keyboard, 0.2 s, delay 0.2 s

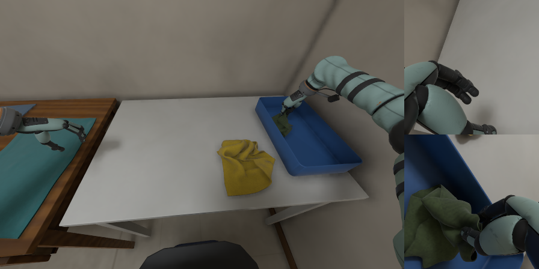R 407 389 483, 41 88 25, -91 42 2, 0, tips 21 50 99, 17 72 108, 5 35 104. L -396 340 251, 1 100 0, -70 0 -71, 41, tips 13 -12 105, 18 -66 106, 3 -66 105. Base. Head -6 37. Camera 494, 2 76 65, 100 -2 0

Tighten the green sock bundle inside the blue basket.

R> a30 r4 s7 k4 l4
